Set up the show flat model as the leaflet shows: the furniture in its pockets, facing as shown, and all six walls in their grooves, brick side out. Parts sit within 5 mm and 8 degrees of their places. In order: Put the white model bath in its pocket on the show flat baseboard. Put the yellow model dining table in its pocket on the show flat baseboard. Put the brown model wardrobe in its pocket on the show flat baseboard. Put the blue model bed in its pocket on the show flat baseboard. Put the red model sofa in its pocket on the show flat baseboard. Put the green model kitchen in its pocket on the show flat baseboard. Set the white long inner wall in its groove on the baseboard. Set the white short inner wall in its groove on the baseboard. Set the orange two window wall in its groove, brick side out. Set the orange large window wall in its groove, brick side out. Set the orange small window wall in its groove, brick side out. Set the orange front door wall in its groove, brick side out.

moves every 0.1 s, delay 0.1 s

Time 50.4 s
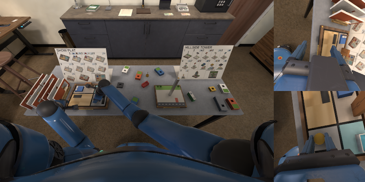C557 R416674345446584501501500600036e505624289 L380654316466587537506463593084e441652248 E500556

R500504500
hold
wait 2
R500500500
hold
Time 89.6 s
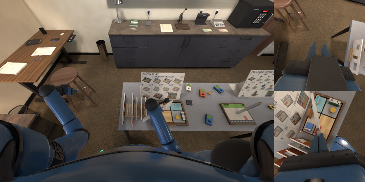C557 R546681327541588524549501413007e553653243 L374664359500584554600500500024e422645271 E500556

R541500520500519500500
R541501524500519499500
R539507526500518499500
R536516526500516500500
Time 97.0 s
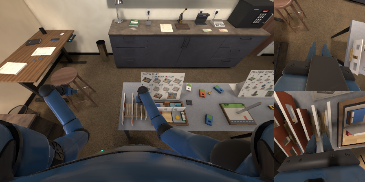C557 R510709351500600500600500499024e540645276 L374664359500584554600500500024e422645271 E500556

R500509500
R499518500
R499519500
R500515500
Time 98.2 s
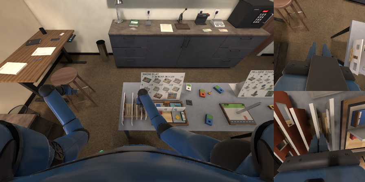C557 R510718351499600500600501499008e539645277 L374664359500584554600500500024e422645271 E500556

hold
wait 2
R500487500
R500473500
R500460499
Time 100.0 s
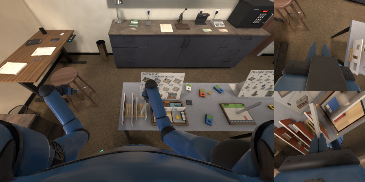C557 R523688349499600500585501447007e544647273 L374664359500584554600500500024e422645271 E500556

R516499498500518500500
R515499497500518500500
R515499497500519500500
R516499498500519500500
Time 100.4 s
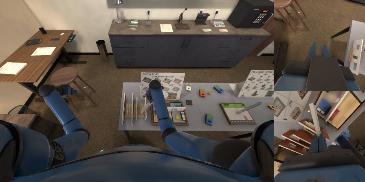C557 R530688348500600500566500425007e547648271 L374664359500584554600500500024e422645270 E500556

R516499498500519500500
R515500498500519500500
R515500498500519500500
R516499498500519500500
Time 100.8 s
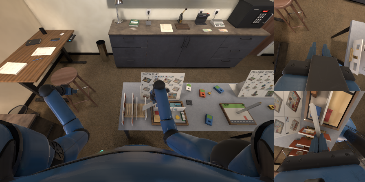C557 R537688347500600501541501409007e549649270 L374664359500584554600500500024e422645271 E500556

R516498497500518500500
R515499497500518500500
R515500497500519499500
R516499497500519499500
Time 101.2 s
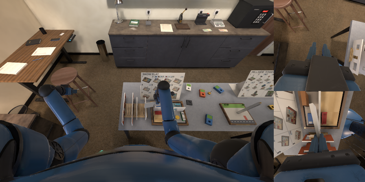C557 R544688346500600501514501401007e551649268 L374664359500584554600500500024e422645271 E500556

R516499498500519500500
R516499498500519500500
R515499498500519500500
R515499497500518500500
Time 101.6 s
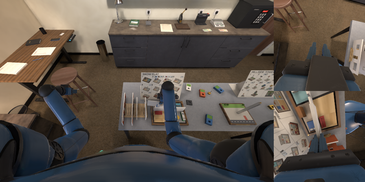C557 R551687345500600501481501402007e553649267 L374664359500584554600500500024e422645271 E500556

R516499497500518500500
R516499498500519500500
R515499498500519500500
R515499497500519500500
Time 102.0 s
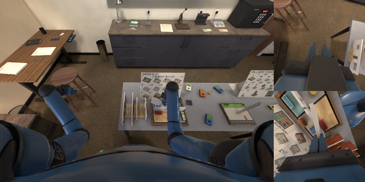C557 R558687344500600501453501412007e554650266 L374664359500584554600500500024e422645271 E500556

R516499497500519500500
R516499498500519500500
R515499498500518500500
R515499497500518500500
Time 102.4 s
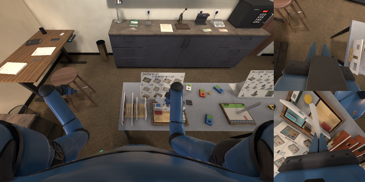C557 R564687343500600501432500427007e556650266 L374664359500584554600500500024e422645271 E500556

R515500497500519500500
R516500498500519500500
R516499498500519500500
R516499498500519499500
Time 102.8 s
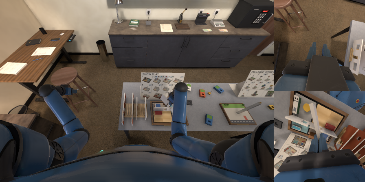C557 R571687342500600501414500449007e557650265 L374664359500584554600500500024e422645271 E500556

R515499497500518499500
R515499497500518500500
R515499498500519500500
R515502498500518500500
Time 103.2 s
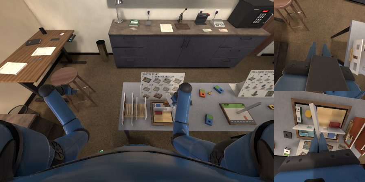C557 R579687340500600500402500479007e559650266 L374664359500584554600500500024e422645271 E500556

R514505498500516500500
R509511498500511500500
R504515499500506500500
R502512499
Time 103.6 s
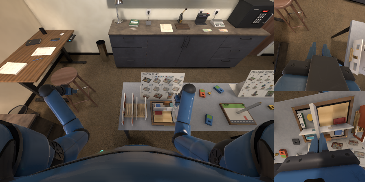C557 R584691340500600500400500500007e560650265 L374664359500584554600500500024e422645271 E500556

R501506499
hold
hold
hold
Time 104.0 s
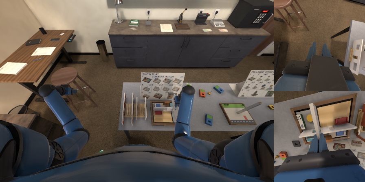C557 R584693340500600500400500501007e560650265 L374664359500584554600500500024e422645271 E500556

hold
R499500501
hold
R500501500
R500502500
R500502500
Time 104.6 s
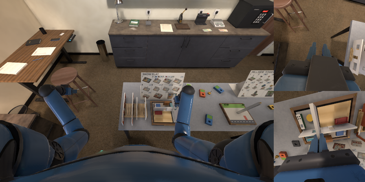C557 R584694340500600500400500501007e560650265 L374664359500584554600500500024e422645271 E500556

R500502500
R500502500
R500502500
R500502500
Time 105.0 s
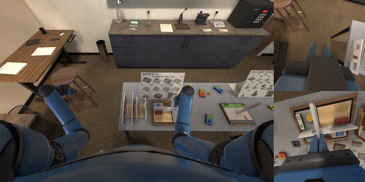C557 R584695340500600500400500501007e560650265 L374664359500584554600500500024e422645271 E500556

R500503499
R500504499
R500505500
R500505500
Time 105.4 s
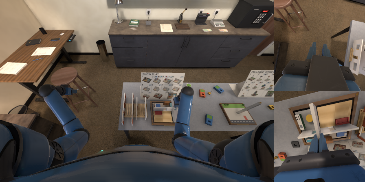C557 R584696340500600500400500501007e560650264 L374664359500584554600500500024e422645271 E500556

R500505500
R500505500
R500505500
R500505500
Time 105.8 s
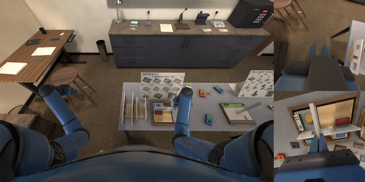C557 R584699340500600500400500501007e560650264 L374664359500584554600500500024e422645271 E500556

R500505500
R500505500
R500505499
R500505499
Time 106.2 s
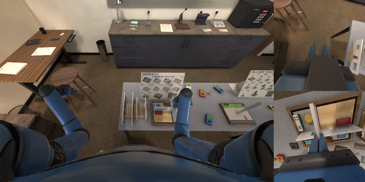C557 R584702340500600500400500501007e560650264 L374664359500584554600500500024e422645271 E500556

R500505500
R500505500
R500505500
R500505500
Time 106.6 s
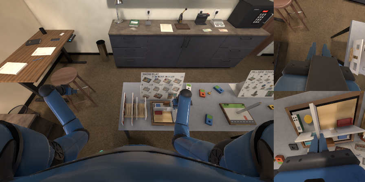C557 R584704340500600500400500501007e560650264 L374664359500584554600500500024e422645271 E500556

R500505500
R500505500
R500505500
R500504500
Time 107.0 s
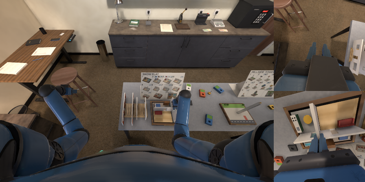C557 R584706340500600500400500501007e560650264 L374664359500584554600500500024e422645271 E500556

R500504500
R500505500
R500505500
R500505500
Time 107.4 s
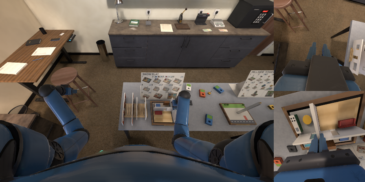C557 R584709340500600500400500501007e560650264 L374664359500584554600500500024e422645271 E500556

R500505500
R500505500
R500505500
R500505500
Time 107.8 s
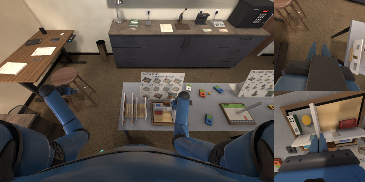C557 R584712340500600500400500501007e560650264 L374664359500584554600500500024e422645271 E500556

R501505500
R501505500
R500505500
R500505500
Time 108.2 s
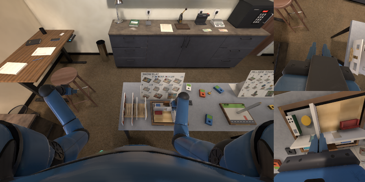C557 R584714340500600500400500501007e560650264 L374664359500584554600500500024e422645271 E500556

R500505500
R500505500
R500505500501500500500
R500505500
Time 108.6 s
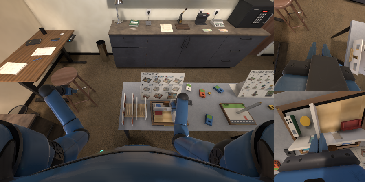C557 R584716340500600500400500501007e560650264 L374664359500584554600500500024e422645271 E500556

R500504500
hold
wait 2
R500500500
hold
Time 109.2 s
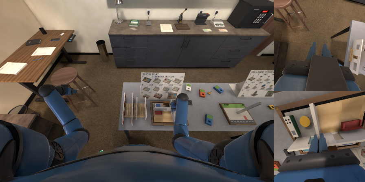C557 R584717340500600500400500501007e560650264 L374664359500584554600500500024e422645271 E500556

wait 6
R500500500500500500511
hold
hold
hold
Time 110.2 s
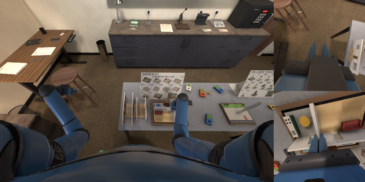C557 R584717340500600500400500501008e560650264 L374664359500584554600500500024e422645271 E500556

R500497500
R500487500
R500476499
R500463499
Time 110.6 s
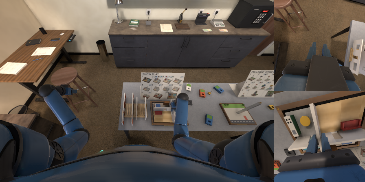C557 R584714340500600501400500501018e560650263 L374664359500584554600500500024e422645270 E500556

R494457500500500500506
R474470503
R456487504
R447498505
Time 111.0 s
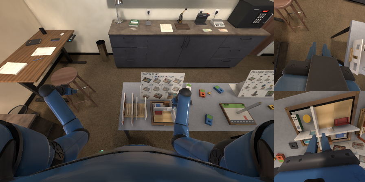C557 R579699340500600501400500501018e558650263 L374664359500584554600500500024e422645271 E500556

R445502505
R446503504
R447503504
R446503505
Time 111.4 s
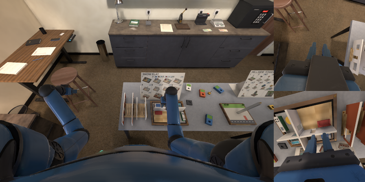C557 R556699342501600501400501501024e554650263 L374664359500584554600500500024e422645270 E500556

R446503505
R446502505
R446502505
R446503505
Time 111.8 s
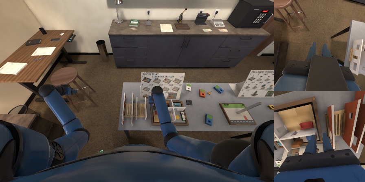C557 R532700345501600501400501501024e548649267 L374664359500584554600500500024e422645271 E500556

R446502505
R446502505
R447503505
R448505505
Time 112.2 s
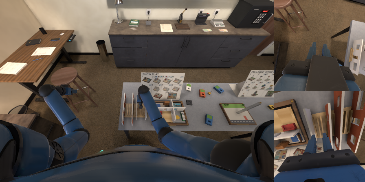C557 R508702347501600500400501501024e540646273 L374664359500584554600500500024e422645271 E500556

R455508504
R472514502
R488518501
R498512500
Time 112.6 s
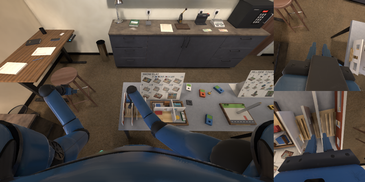C557 R490706349501600500400501501024e531642280 L374664359500584554600500500024e422645270 E500556

hold
R501500500
hold
R500502500
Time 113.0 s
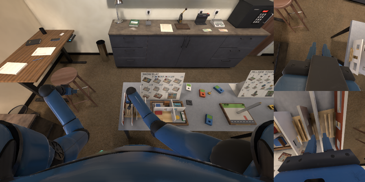C557 R489709349500600501400500501024e530641280 L374664359500584554600500500024e422645271 E500556

R500511501
R500518501
R500518501
R500515500
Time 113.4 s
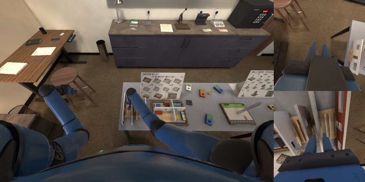C557 R489713349500600500400500501024e530641281 L374664359500584554600500500024e422645271 E500556

R500508500
hold
hold
R501500500500500499476
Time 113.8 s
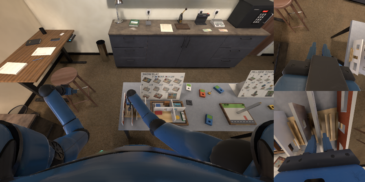C557 R489717349500600501400500501024e529640282 L374664359500584554600500500024e422645271 E500556

R501500500
hold
hold
hold
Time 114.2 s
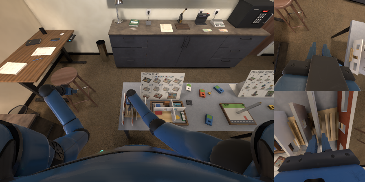C557 R489717349501600500400501501011e529640282 L374664359500584554600500500024e422645271 E500556

hold
hold
hold
R500488499500500500500
R500475499
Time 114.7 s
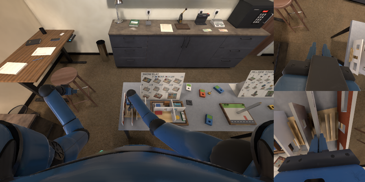C557 R489716349501600501400501501007e529640282 L374664359500584554600500500024e422645270 E500556

R500462500
R501454500
R502450500
R505452501499497500500
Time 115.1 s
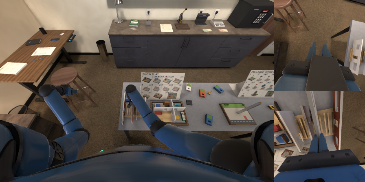C557 R489699349501600501400501501007e530641280 L374664359500584554600500500024e422645271 E500556

R517468505499491500500
R529485509499485500500
R535495510500482500500
R535498510500482499500
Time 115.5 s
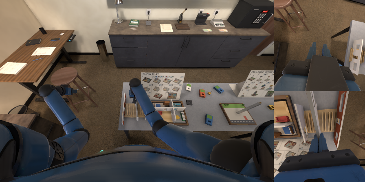C557 R499688352500600500401500485007e533642281 L374664359500584554600500500024e422645271 E500556

R535500510500482499500
R534500510500482500500
R534500510500482500500
R534500510500482499500
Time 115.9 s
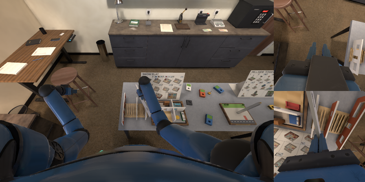C557 R514688356500600500409500458007e539643281 L374664359500584554600500500024e422645271 E500556

R535499510500483499500
R535499510499483500500
R535499510500482500500
R534500509500482499500
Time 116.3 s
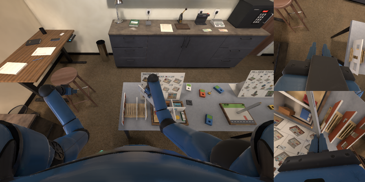C557 R529688361500600500424500435007e544643283 L374664359500584554600500500024e422645271 E500556

R534500509500482499500
R535499510500482499500
R535499510500482499500
R534499510500482500500
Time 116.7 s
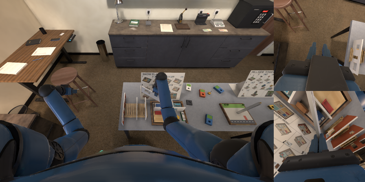C557 R547688366502600500448501415007e550641287 L374664359500584554600500500024e422645271 E500556

R534499510500483500500
R535499510500483499500
R535499510500482499500
R535500509500482499500
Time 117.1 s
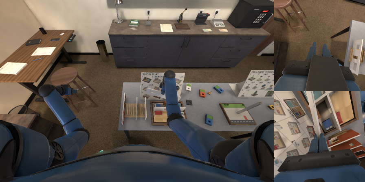C557 R562688370502600500473500404007e556639291 L374664359500584554600500500024e422645270 E500556

R534501509500482500500
R531504508500484500500
R522517502501489499500
R513531495501493499500
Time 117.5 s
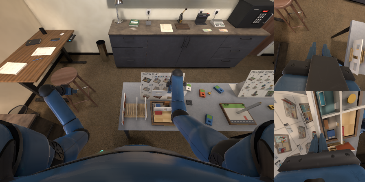C557 R574690373502600500495500400007e560636294 L374664359500584554600500500024e422645270 E500556

R505538491
R501537491
R499531492
R499523494
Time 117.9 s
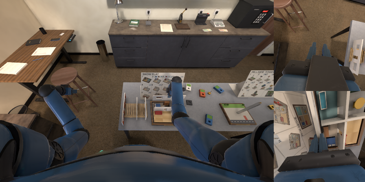C557 R576706370502600501499501400007e561638291 L374664359500584554600500500024e422645271 E500556

R500513496
R500505498
R500501500
hold
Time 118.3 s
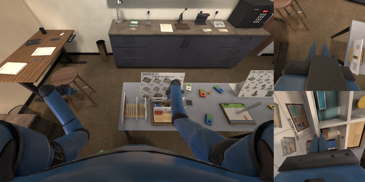C557 R576711368502600501499501400007e561639290 L374664359500584554600500500024e422645270 E500556

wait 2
R500499498
R500500497
hold
R500500499
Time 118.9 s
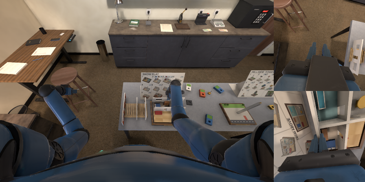C557 R576711368502600501499501400007e561639290 L374664359500584554600500500024e422645270 E500556

R500501499
hold
R500501500
R500502500
